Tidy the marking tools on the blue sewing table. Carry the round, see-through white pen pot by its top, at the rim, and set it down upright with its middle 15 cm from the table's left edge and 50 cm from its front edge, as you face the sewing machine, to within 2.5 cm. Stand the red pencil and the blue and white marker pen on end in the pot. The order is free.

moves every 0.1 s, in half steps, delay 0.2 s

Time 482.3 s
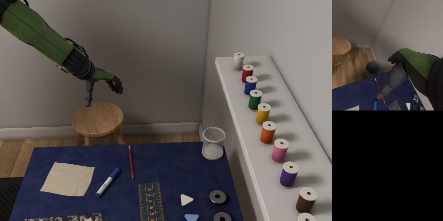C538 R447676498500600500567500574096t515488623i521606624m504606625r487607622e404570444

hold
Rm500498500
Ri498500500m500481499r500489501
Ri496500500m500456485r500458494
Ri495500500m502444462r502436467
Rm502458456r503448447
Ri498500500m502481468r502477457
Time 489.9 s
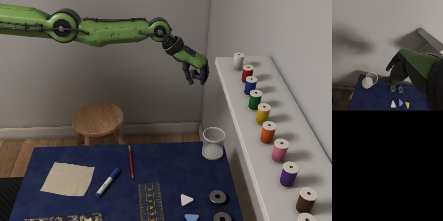C538 R527666503510599500596490476012t515528625i515565626m506543575r490540566e425615502

R500544500e500542500
R500540500e500542500
R501542502e500542500
R500542500e500542500
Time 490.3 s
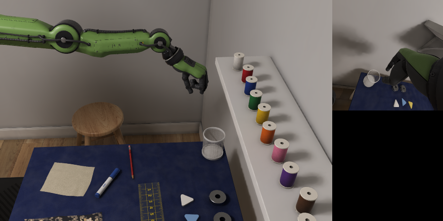C538 R527675503510599500596490476012t515528625i515565626m506543575r490540566e425624502

R498540501e500542500
R500538500e500540500
R500540500e500540500
R500542500e500542500
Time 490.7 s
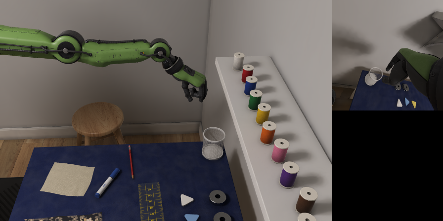C538 R527684503510599500596490476012t515528625i515565626m506543575r490540566e425633502

R501542502e500542500
R500542500e500542500
R500542500e500542500
R500542500e500542500
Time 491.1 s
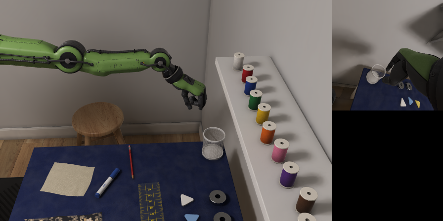C538 R527693503510599500596490476012t515528625i515565626m506543575r490540566e425642502

R500542500e500542500
R501542502e500542500
R500542500e500544500
R500542500e500544500
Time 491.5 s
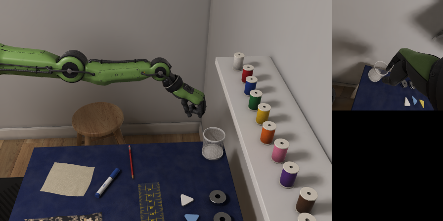C538 R527702503510599500596490476012t515528625i515565626m506543575r490540566e425651502

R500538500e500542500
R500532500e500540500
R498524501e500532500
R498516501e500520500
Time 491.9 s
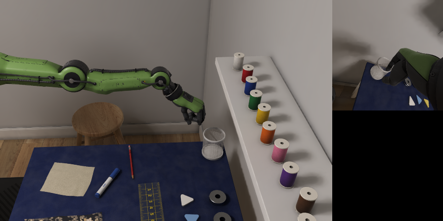C538 R528710503510599500596490476012t515528625i515565626m506543575r490540566e425660502

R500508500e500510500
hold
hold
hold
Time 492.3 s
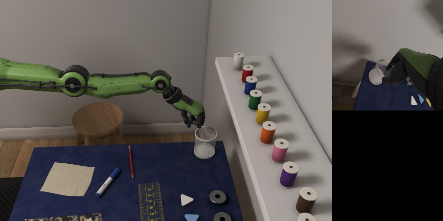C538 R527712503510599500596490476012t515528625i515565626m506543575r490540566e425663502

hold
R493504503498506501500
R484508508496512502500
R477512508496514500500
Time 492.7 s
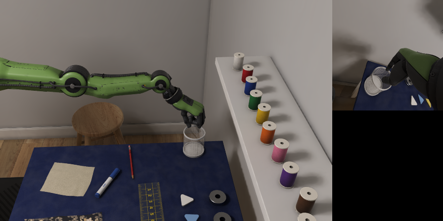C538 R527712503510599499596490474012t515528625i515565626m506543575r490540566e425664502

R477510508496512497500
R485506505
R493502503499502498500
hold
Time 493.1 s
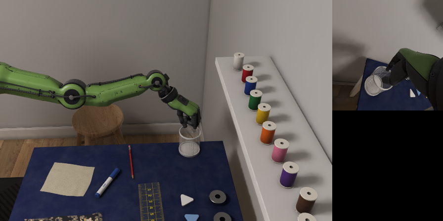C538 R523714504511599496594488467012t515528625i515565626m506543575r490540566e422676499

hold
R486500504501506502500
R473500508501510502500
R463500511500512500500
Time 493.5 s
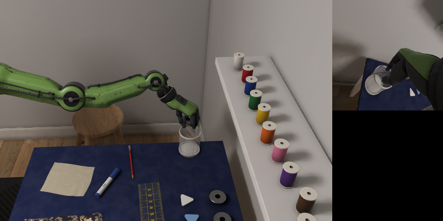C538 R522714505511599496593488465012t515528625i515565626m506543575r490540566e422677498

R462498509499512498500
R476500505500508500500
R492500502
hold
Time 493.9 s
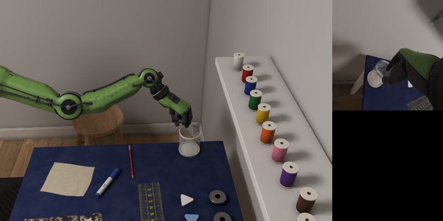C538 R515714506511599495590487458012t515528625i515565626m506543575r490540566e419684495

hold
hold
R498502501
R498508501
R500512500
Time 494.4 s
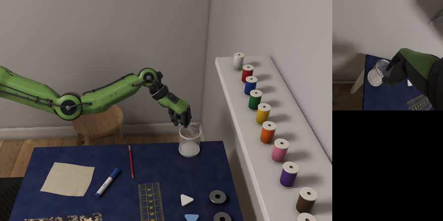C538 R515714506511599495590488458012t515528625i515565626m506543575r490540566e419684495

R500512500
R500510500
R498510501
R500512500
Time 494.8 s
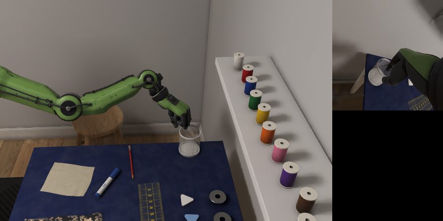C538 R515716506511599495590488458012t515528625i515565626m506543575r490540566e418685495

R501512502
R501512502
R498512501
R498512501
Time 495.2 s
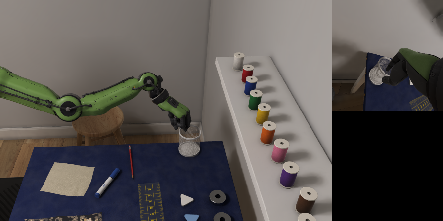C538 R515719507511599495590488458012t515528625i515565626m506543575r490540566e418685495

R498512501
R500510500
R500508500500498500500
hold
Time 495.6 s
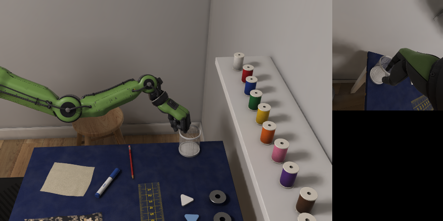C538 R515721506511599495590488458012t515528625i515565626m506543575r490540566e418686495

hold
hold
Rt500506500i500495500
hold
Rt500506500i500494500
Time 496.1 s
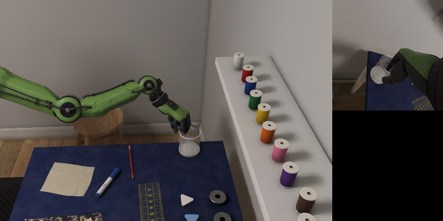C538 R515722506511599495590488459010t515529625i515564626m506543575r490540566e417687495

Rt500506500i501494500
Rt500505500i501494500
Rt500505500i501494500
Rt500505500i501494500
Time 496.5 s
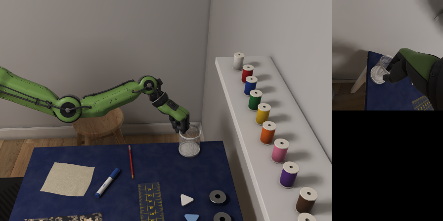C538 R515722507511599495590488459000t515537625i516557626m506543575r490540566e417687495

hold
Rt500505498i500495498m500500499
Rt501509496i501491496m500500497r500500497
R500498500500500500500t501511495i502488495
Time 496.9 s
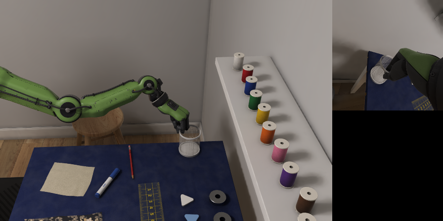C538 R515721507511599495590488459000t515539625i517554626m506543575r490540566e418687495

R497488499500502500500m500500497r500500497
R494474496500504500500t501511496m500500497r500500497
R485460487500510500500m500500497
R476456478500518500500m500500497r500500497
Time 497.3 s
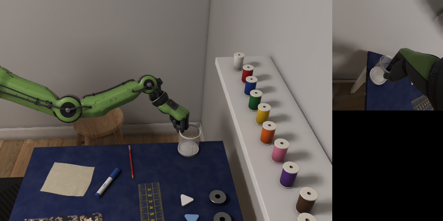C538 R515719506511599495590488458000t515540624i517553625m506544571r490540562e418686494

R464466466501526502500
R456482459501532502500t502511497m500500497r500501497
R455492455500536500500
R455498455500536500500m500500497r500501498
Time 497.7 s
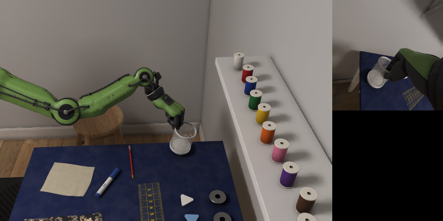C538 R508713500509599493581489443000t514540624i517553626m506544568r490541559e417687489

R458500458500536500500
R459502459498534501500m500501497r500501498
R461506459498534501500
R464510461498534501500
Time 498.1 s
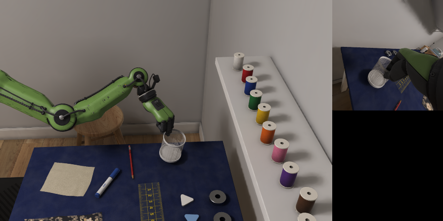C538 R499713491508599491564488424000t515541624i517553626m506544564r490542557e415688482

R472522473498526501500
R482530484498516501500
R492532493
R498526496
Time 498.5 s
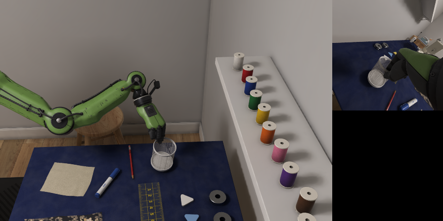C538 R494717485506599490549488414000t515541624i517554626m506545563r490542556e413689479

R497520499
R498514501
Rt503511496r500501500
hold
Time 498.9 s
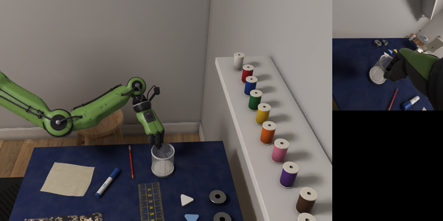C538 R493721485505599489548488413000t515540624i517553626m506545563r490542556e412691479

R500500500
hold
Rt502507497i501492497
Rt500502499i500498499
Rt500499500i500501500
Rt500498500i500503500
Rt501497500i500503500
Rt500496500i499504500m500500501
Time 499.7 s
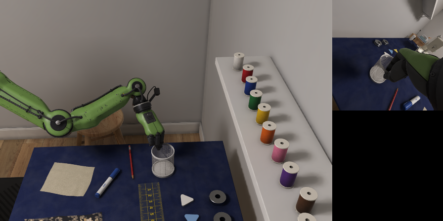C538 R493722485505599489548488413000t514539624i517555626m506545563r490543556e412691479

Rt500488500i498512500m500498504r500498504
Rt500486500i499514500m500499507r500499505
Rt500488500i499512500m500500505r500499505
Rm500500503r500499506
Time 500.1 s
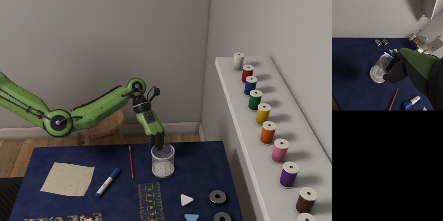C538 R493722485505599489548488413007t515532624i516562626m506543565r490542558e412691479

Rm500500502
Rm500500502r500499504
Rm500500502
Rm500500502
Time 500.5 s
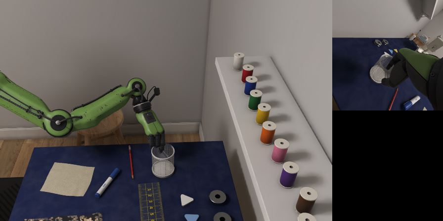C538 R493722485505599489548488413020t515523624i515572626m506543570r490541564e412691479

Rm500500502
Rm500500502
Rm500500502
hold
R500494500e500494500
R500482500e500482500
R500468500e500468500
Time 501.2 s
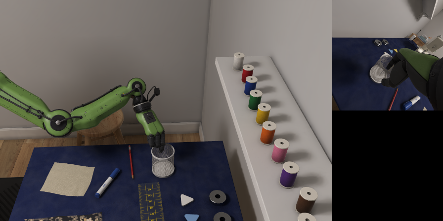C538 R493722485505599489548488413020t515522624i515572626m506543574r490541566e412691479

R500458500e500460500
R500450500e502456499
R501450502e502456499
R501454502e500458500
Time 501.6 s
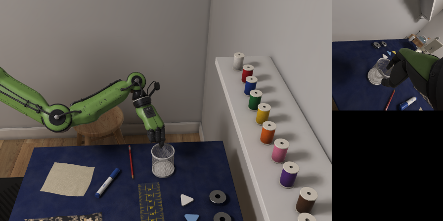C538 R493713485505599489548488413020t515522624i515572626m506543574r490541566e413683479

R498458501500500500500e500460500
R498460501e500460500
R500460500e500458500
R500458500e500458500
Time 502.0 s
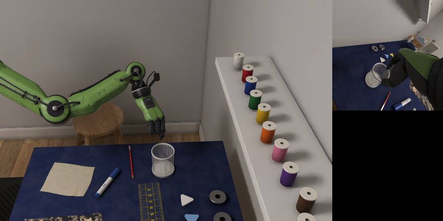C538 R493704485506599489548488413020t515522624i515572626m506543574r490541566e413674479

R500458500e500458500
R498458501e500458500
R498458501e500458500
R498458501e500458500
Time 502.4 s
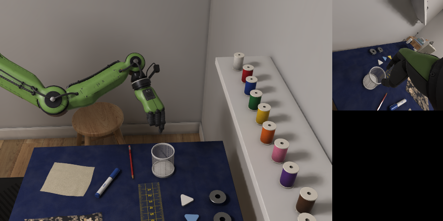C538 R493695485506599489548488413020t515522624i515572626m506543574r490541566e413665479

R500458500e500458500
R500458500e500458500
R500460500e500458500
R500458500e500458500
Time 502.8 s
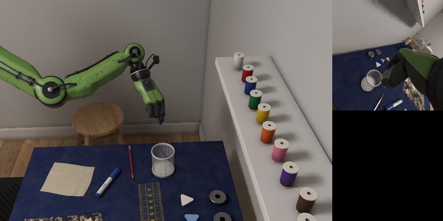C538 R493686485506599489548488413020t515522624i515572626m506543574r490541566e413657479

R500460500e500460500
R500464500e498462501
R500476500e497468499
R498490501
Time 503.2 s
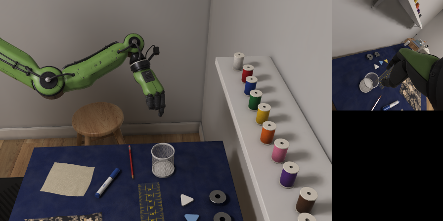C538 R493678485506599489548488413020t515522624i515572626m506543574r490541566e413648479

hold
hold
hold
hold
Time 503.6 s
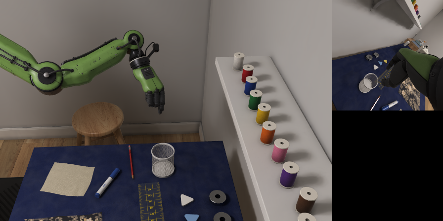C538 R493677485505599489548488413020t515522624i515572626m506543574r490541566e412646479

R490510498495496504500
R480528494491492509500
R466546489486488513500
R457556487483484517500
R449566486481480520500
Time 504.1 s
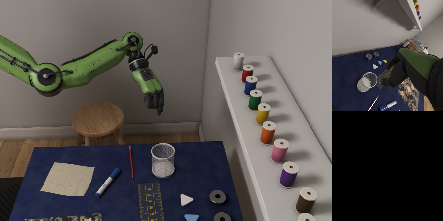C538 R490681484502599485552486416020t515522624i515572626m506543574r490541566e410649477

R444574484480476523500
R441578483481474522500
R439580482484474523500
R437582483485472525500
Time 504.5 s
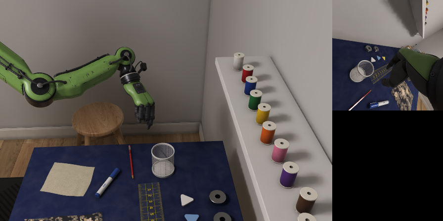C538 R479695480491595471567484427020t515522624i515572626m506543574r490541566e403655471

R436584481487472524500
R436586481490472522500
R437586483493474523500
R449582484499478516500
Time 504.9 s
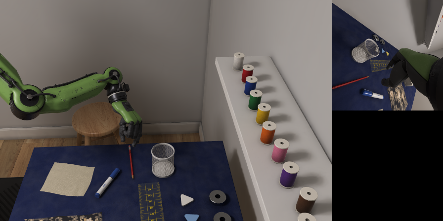C538 R466712475483589459582489444020t515522624i515572626m506543574r490541566e393661464

R464576490504484509500
R481562493508492503500
R492544497508496498500
R498522501
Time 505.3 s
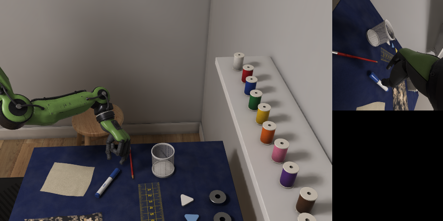C538 R456729472480587456590498456020t515522624i515572626m506543574r490541566e386665461

R499508503504500498500
hold
hold
hold
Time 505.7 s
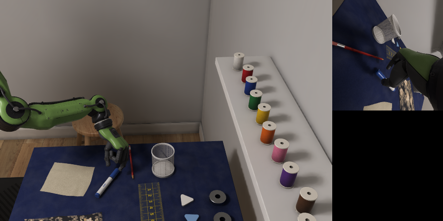C538 R455733472482589459590499457020t515522624i515572626m506543574r490541566e385666461

hold
R501512497504500498500
R501526497507500497500
R498534496509502496500
R499532498509502496500
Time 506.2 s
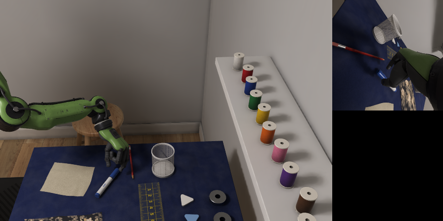C538 R456736472483590461590498457020t515522624i515572626m506543574r490541566e384666461

R499520498
hold
hold
hold
